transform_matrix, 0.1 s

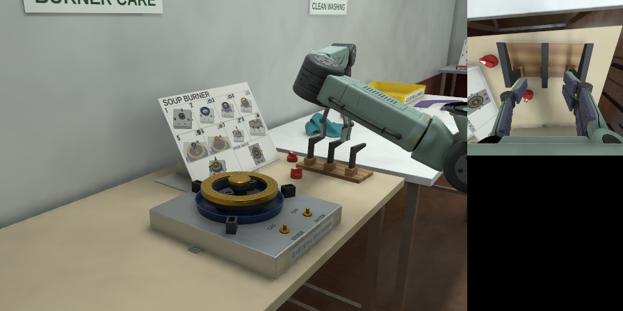R 660 -288 130, 1 7 -100, -100 6 0, 65. Base. Camera 102 916 479, 60 -74 -31, -78 -63 -1
matrix: -0.056 -0.998 0.008 0.660 -0.996 0.056 0.070 -0.288 -0.070 -0.004 -0.998 0.130; gripper: 0.065
base: 0.000 0.000 0.000

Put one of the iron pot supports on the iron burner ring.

matrix: -0.055 -0.998 0.008 0.660 -0.996 0.056 0.069 -0.286 -0.070 -0.004 -0.998 0.111; gripper: 0.026
